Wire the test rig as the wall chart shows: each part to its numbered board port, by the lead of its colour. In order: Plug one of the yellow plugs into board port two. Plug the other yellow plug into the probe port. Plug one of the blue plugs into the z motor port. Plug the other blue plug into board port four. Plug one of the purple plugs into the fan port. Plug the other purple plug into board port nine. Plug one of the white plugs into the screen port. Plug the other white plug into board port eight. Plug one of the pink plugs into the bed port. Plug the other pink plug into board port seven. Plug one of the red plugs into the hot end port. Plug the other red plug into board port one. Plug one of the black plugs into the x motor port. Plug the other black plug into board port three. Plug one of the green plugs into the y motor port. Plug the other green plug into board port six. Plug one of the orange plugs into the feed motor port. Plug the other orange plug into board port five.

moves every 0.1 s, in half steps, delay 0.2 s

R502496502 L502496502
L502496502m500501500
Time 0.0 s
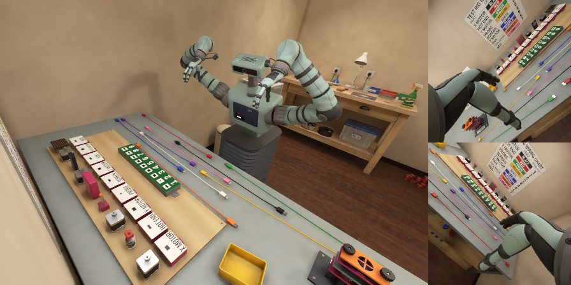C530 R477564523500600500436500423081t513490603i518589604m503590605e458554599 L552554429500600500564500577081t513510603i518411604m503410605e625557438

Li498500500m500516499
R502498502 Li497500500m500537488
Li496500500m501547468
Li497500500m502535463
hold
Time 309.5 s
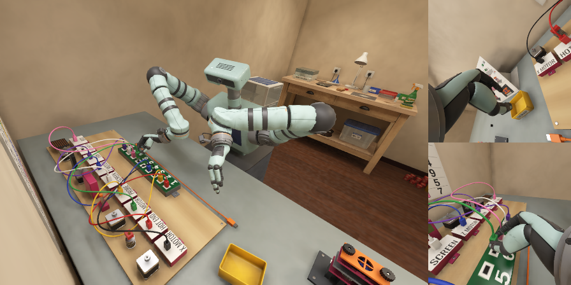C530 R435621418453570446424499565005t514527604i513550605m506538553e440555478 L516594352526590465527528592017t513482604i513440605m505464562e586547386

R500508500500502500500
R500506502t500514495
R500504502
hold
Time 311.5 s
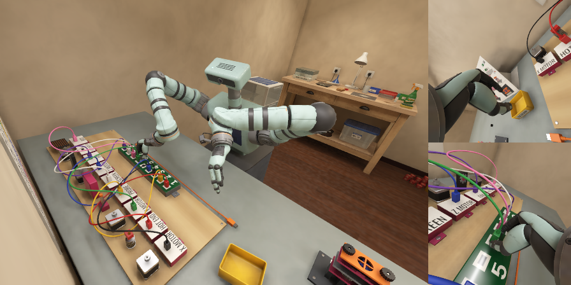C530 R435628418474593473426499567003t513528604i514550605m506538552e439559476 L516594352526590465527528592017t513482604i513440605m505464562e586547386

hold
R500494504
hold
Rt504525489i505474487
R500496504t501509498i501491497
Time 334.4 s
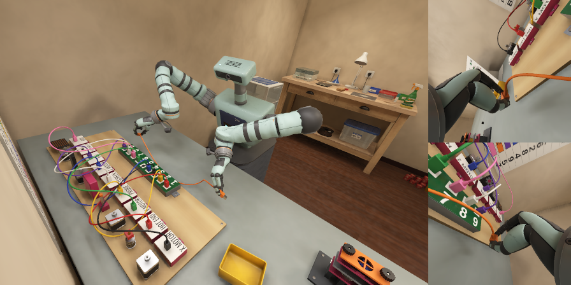C530 R422617453463591519410470469004t513527604i515550605m505538553e439554519 L518617373520590461528533590005t512474604i513450605m506462553e584554401

R490472499458528499500e499496508 L473472538499468544500e465488512
R490472499458530499500 L472472536501470544500e467486514
R492470499458530499500 L472472536501470542500
R492472499458528499500e497502508 L472474536501468542500e463492514
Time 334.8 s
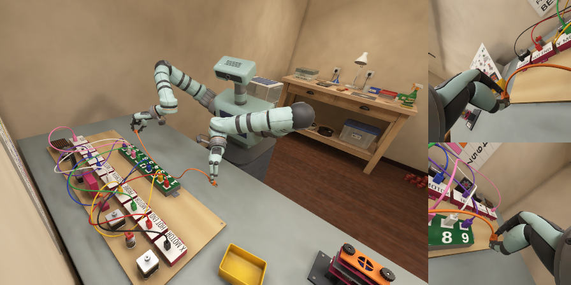C530 R420612452466594496406466500004t513527604i515550605m505538552e438553523 L511611381498593462493537593005t512474604i513450605m506462553e577551403

R492474497456528499500e502496506 L472474536501468544500e463488518
R494474498456528499500 L473474538501468544500
R494472500458528499500 L473472538501468544500
R492474497458528497500e500498500 L471474538501470542500e461492519
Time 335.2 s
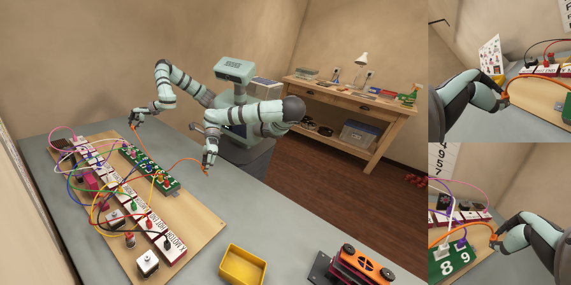C530 R418605450464588470410475535004t513527604i515550605m505538552e438553525 L502605390474587459455527585005t512474604i513450605m506462553e570549407

R492476497458530497500e502496496 L471474538501470542500e460492521
R494476498460528499500t504513495i501485494 L473476538501470542500e460494521
R496480498468522500500 L478482529500476534500e467496520
R498484500476516500500 L485484519500482524500e477498514
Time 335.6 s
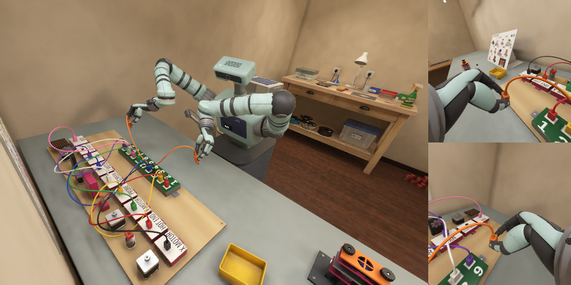C530 R416601449458578454419490557004t513527604i515550605m505538552e438553526 L496600397459578452433511574005t512474604i513450605m506462553e562546411

R500492500488508499500 L493490512501490512500
R502494500496502500500t500514496i501486495 L500494504500498504500
hold
hold
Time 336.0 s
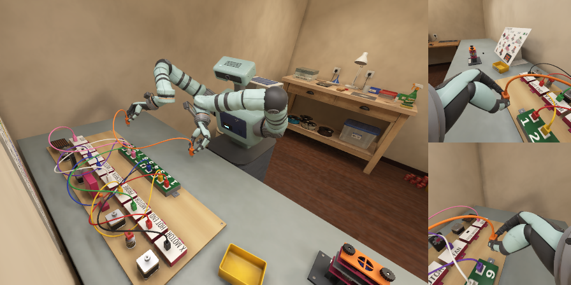C530 R415598448454571447425500566004t516527604i514550605m506538552e437553526 L492598401454571447424500565005t512474604i513450605m506462553e559545414

hold
hold
L502498500
R504496498 L504498498
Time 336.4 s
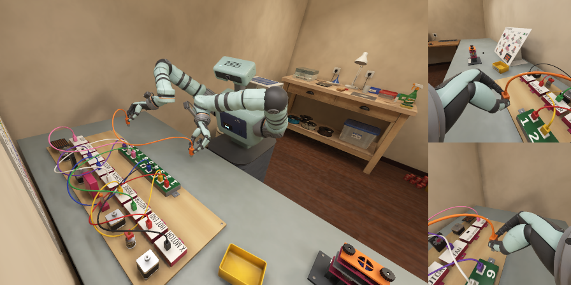C530 R415598448454571447425500566004t515527604i513550605m506538552e437553526 L493598401454571447425500566005t512474604i513450605m506462553e559545414

hold
hold
R502498502
Rt499513495i503485494
